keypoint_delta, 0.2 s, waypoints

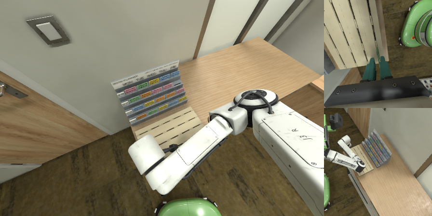R -41 532 31, 0 100 0, 44 0 -90, 16. Base. Head -4 62. Camera 595, 0 88 47, 100 0 0

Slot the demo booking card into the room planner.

R499502500502500500502500500 B499500500 E495499
